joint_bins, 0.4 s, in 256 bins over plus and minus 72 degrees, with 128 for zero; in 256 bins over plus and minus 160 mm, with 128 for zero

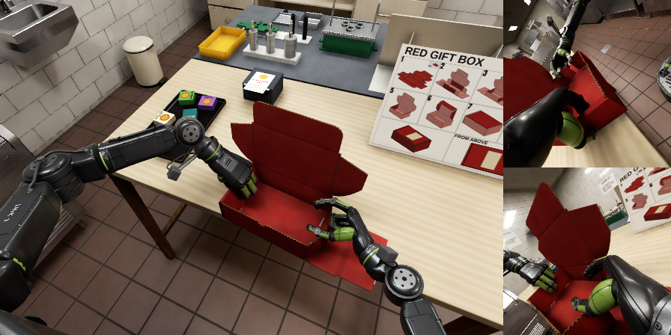R joints 30 50 -45 94 133 -24 -7, 515 -119 921, -3 96 -29, 99 7 13, 48, tips 24 17 125, 23 80 125, 9 81 125, -10 41 65, -22 39 58. L joints 72 36 -77 80 106 -62 -65, 530 96 890, 15 -6 -99, 11 99 -5, 22, tips 15 -25 124, 22 -63 123, 6 -61 122, -11 -50 65, -21 -41 52. Torso joints 406. Base. Camera 143 -159 1549, 56 31 -77, 42 -91 -5

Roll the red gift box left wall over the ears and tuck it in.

128 128 128 128 128 128 128 135 128 128 128 128 128 128 128 128 128 128 128 128 128 128 128 134 123 121 129 116 124 142 78 128 128 128 128 127 129 128 127 128 128 128 128 128 128 128 128 128 128 128
